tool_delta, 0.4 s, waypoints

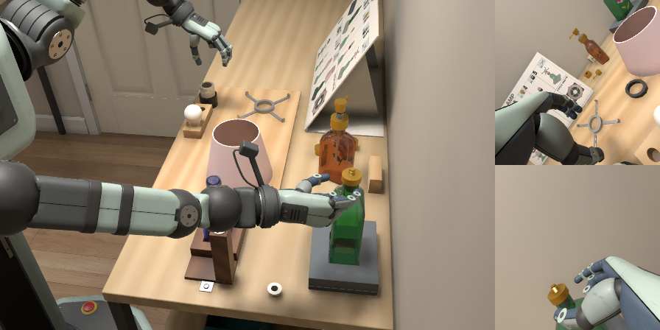R 118 556 606, 66 20 73, 74 0 -67, 30, tips 12 10 104, 12 69 105, 5 37 62, -8 34 56. L -118 602 1123, 12 99 -1, -95 12 29, 56, tips 13 -5 104, 20 -74 105, 5 -73 105, -8 -34 55. Base. Camera 1545, -3 64 77, 100 5 0

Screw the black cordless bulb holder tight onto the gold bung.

R505503525500500500501t500500500i500500500m500500500r500500500 L466541549488503488501t500500500i500500500m499500500r500500500 B500500500
